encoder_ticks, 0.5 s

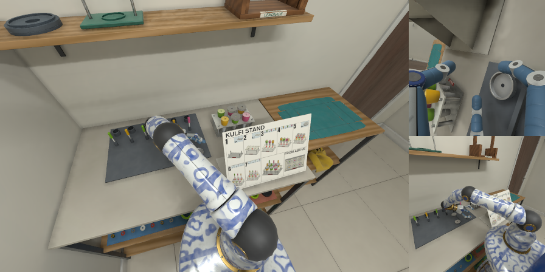R joints -31 72 -13 60 -27 98 -37, 514 42 75, -36 -82 -45, 17 41 -89, 73, tips 0 -45 147, 38 23 146, -39 22 146. Torso joints 594. Base. Head -14 50. Camera 15 134 764, 62 -15 -77, -23 -97 0
1696,2870,1897,2731,1737,3163,1631,73,0,-45,147,38,23,146,-39,22,146,594,0,0,2048,1894,2620

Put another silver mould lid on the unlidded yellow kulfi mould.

1698,2903,1902,2710,1741,3155,1641,74,0,-45,147,39,23,146,-39,22,146,594,0,0,2048,1894,2620
